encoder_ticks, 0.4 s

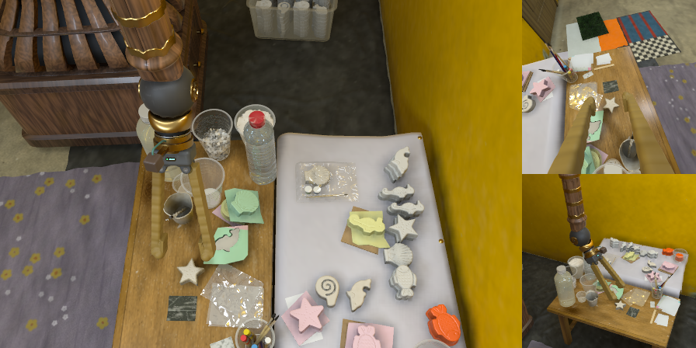R joints 60 61 118 -144 32 -3, 353 -780 71, -4 -55 -83, -100 7 0, 72. Camera 562 -1152 958, -5 52 -85, 100 0 -6
2729,2741,3385,414,2416,2019,72

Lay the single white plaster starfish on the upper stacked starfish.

2744,2769,3349,396,2404,2016,59
